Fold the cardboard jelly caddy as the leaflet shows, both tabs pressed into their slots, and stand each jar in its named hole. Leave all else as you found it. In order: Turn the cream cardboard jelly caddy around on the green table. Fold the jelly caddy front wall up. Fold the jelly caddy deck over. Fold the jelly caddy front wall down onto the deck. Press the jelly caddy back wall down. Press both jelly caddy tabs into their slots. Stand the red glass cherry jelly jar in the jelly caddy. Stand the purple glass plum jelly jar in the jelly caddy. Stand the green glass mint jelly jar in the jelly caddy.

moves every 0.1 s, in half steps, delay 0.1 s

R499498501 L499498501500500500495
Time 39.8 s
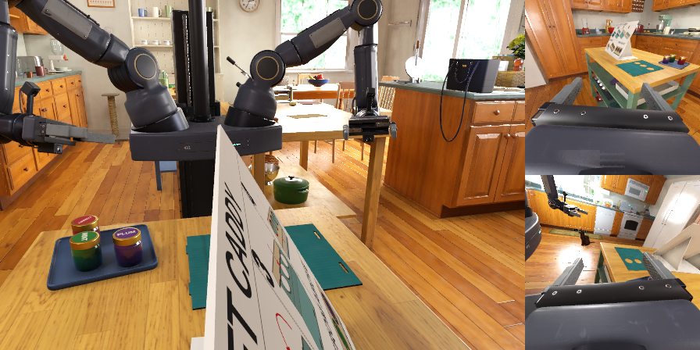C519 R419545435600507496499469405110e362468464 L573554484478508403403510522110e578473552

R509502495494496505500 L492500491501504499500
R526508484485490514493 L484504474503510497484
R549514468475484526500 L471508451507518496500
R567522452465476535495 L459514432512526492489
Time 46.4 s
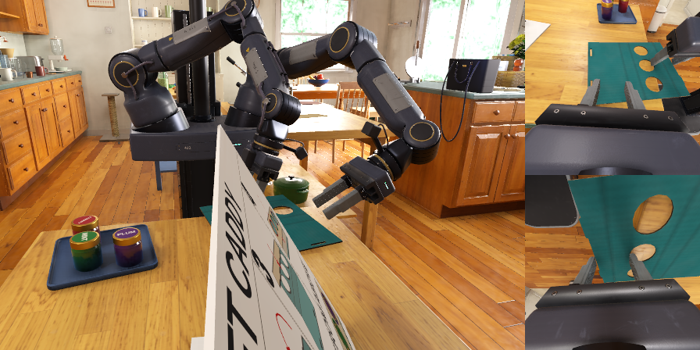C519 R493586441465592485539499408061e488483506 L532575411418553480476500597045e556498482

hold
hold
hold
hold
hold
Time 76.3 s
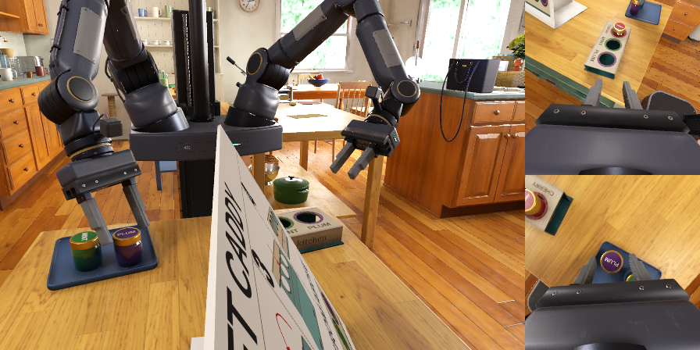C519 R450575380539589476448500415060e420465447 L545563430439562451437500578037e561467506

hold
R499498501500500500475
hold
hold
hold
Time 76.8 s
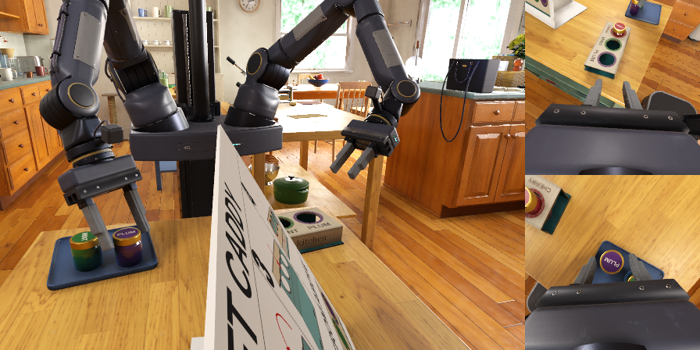C519 R450576380539589476447500415060e420465446 L545563430439562451437500578037e561467506

hold
hold
hold
hold
R500452503
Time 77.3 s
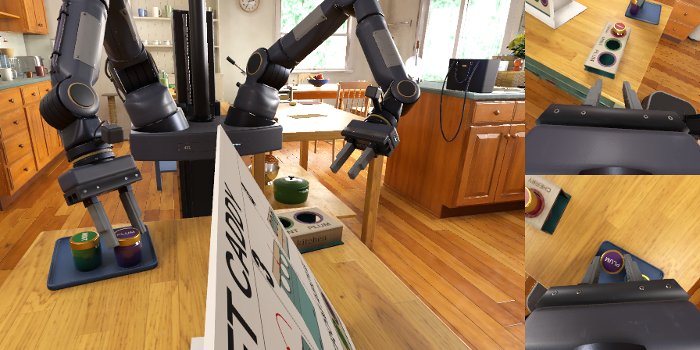C519 R450576380539589476447500415042e420465446 L545563430439562451437500578037e561467506

R507408505500498500490
R537402517500492500500
R574428530500484500500e542468540
R602460540500480500500
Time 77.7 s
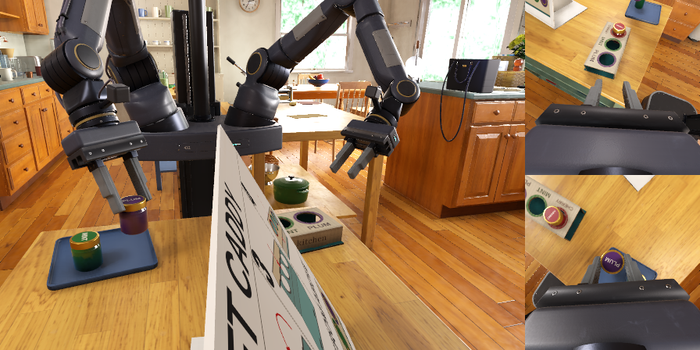C519 R455560382540589478451500413042e422457453 L545563430439562451437500578037e561467506

R618478546500476500500
R624488549500474500500
R622492550500474500500
R618496549499476499500
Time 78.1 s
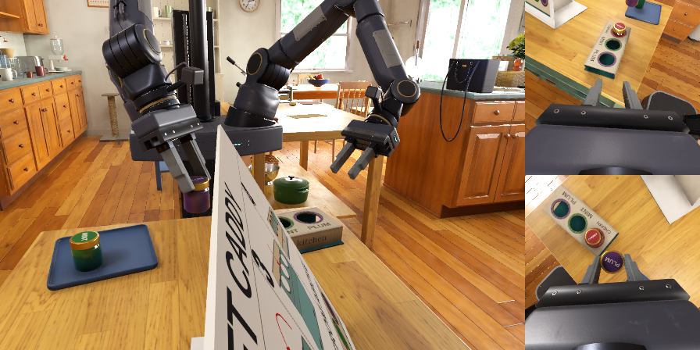C519 R480556391543589485467500406042e433455459 L545563430439562451437500578037e561467506

R621500549500474497500
R617504547501474499500
R617508547500476500500
R613510546499476499500
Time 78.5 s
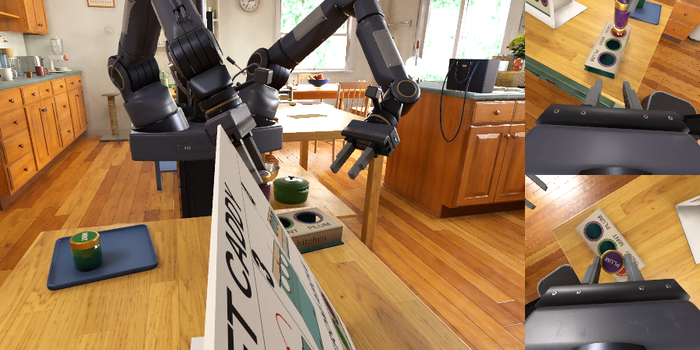C519 R506557402545589494485500401042e445459461 L545563430439562451437500578037e561467506

R606516544499478499500
R575534531499484499500
R542548519500492500500
R511534506501496499500
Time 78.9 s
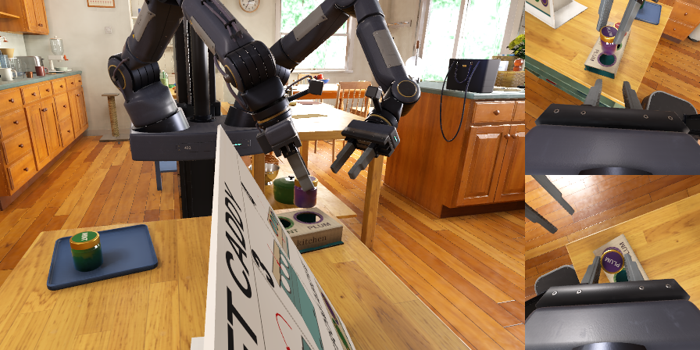C519 R526563410545589499499500400042e457467462 L545563430439562451437500578037e561467506

hold
hold
hold
R499518501
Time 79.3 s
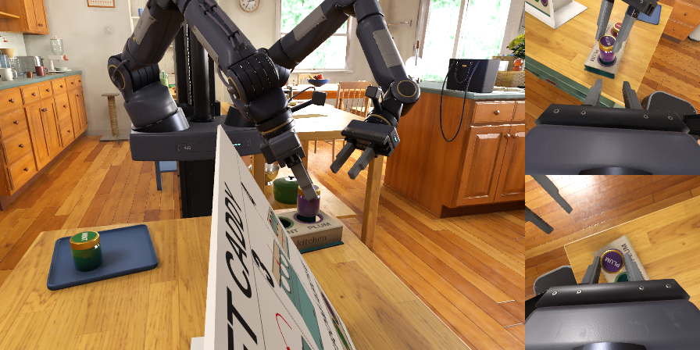C519 R527566410546589500500500400042e459470461 L545563430439562451437500578037e561467506

R499540501
R496550501
R496544501499502499514
R496524501
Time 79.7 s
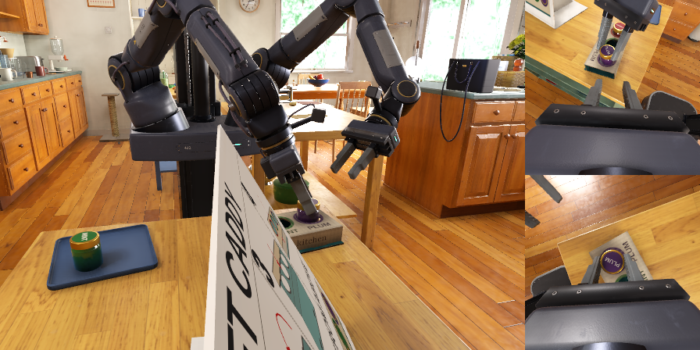C519 R527575410546589501500500400042e460474459 L545563430439562451437500578037e561467506

R497508503500500500500
hold
hold
hold
hold
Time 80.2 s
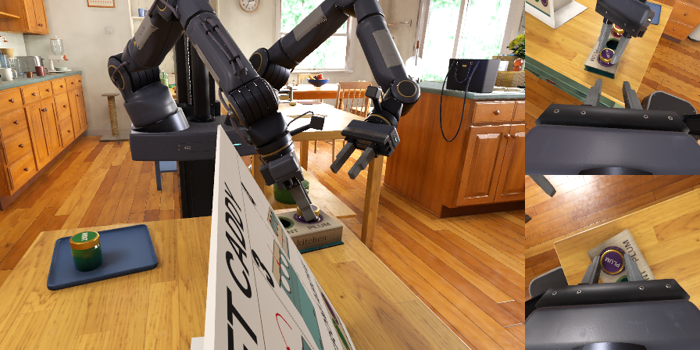C519 R527577410546589500500500400042e460476458 L545563430439562451437500578037e561467506

hold
hold
hold
R490452498500502500500
R475414493500504500504
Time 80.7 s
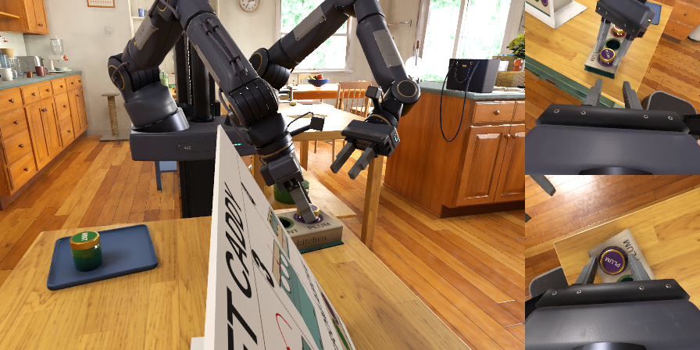C519 R526576410546589500500500400056e460476458 L545563430439562451437500578037e561467506

R437420479499512499500
R400460465500520500507
R377478455500526500500
R376484457500526500508
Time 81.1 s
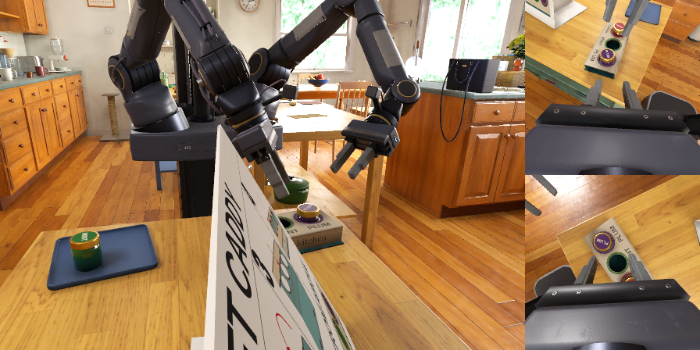C519 R511563404546589495489500401063e451464460 L545563430439562451437500578037e561467506

R377488458500526500500
R376492457501524501500
R379496457501524501500
R379500457500526500500
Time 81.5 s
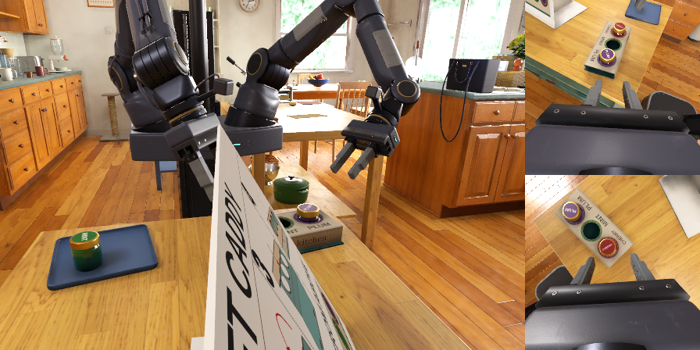C519 R485560394544589487470500405066e437458458 L545563430439562451437500578037e561467506

R381506460500524500500
R380508461500524500503
R377510458500524500500
R380512458500524500500
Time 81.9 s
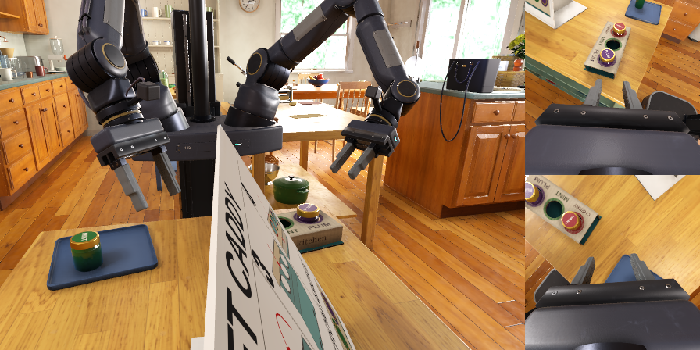C519 R459562385541589479453500412066e425456455 L545563430439562451437500578037e561467506

R381514460499524501500
R387512463499524501500
R430506477500516500500
R475502493
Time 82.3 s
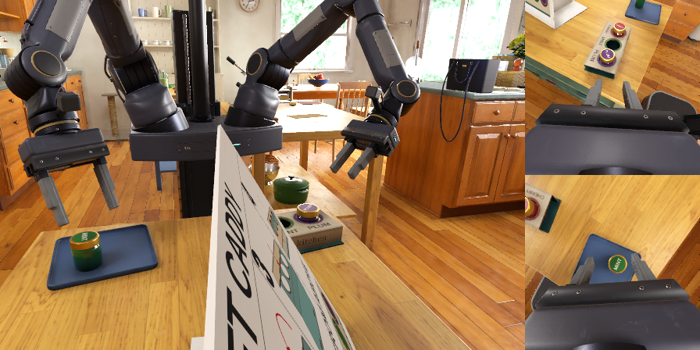C519 R435565377536589472439500421069e415459451 L545563430439562451437500578037e561467506

hold
hold
hold
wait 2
R501498501
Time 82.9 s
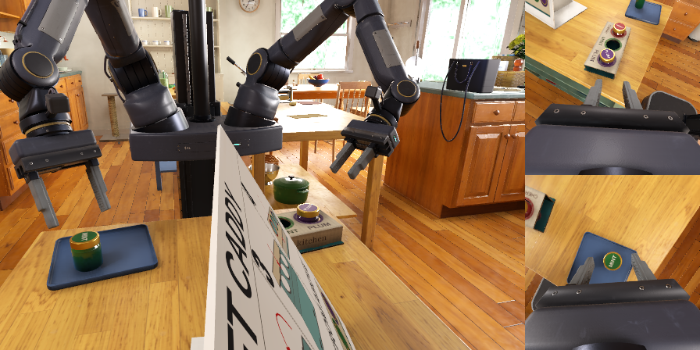C519 R435565376536589472438500422069e414459451 L545563430439562451437500578037e561467506

hold
hold
hold
R500520503
R500542503
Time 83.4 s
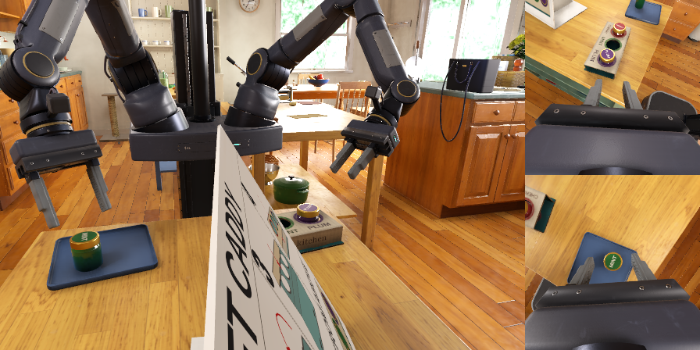C519 R435565376536589472438500422069e414459451 L545563430439562451437500578037e561467506

R497554503
R497548503
R499528501
hold
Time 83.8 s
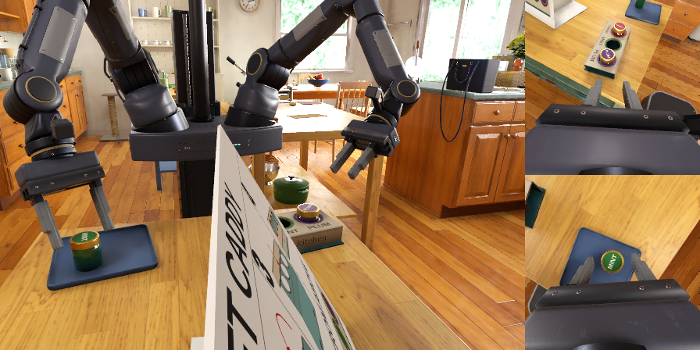C519 R435575377536589472438500422069e413465446 L545563430439562451437500578037e561467506

hold
R499498501500500500466
hold
hold
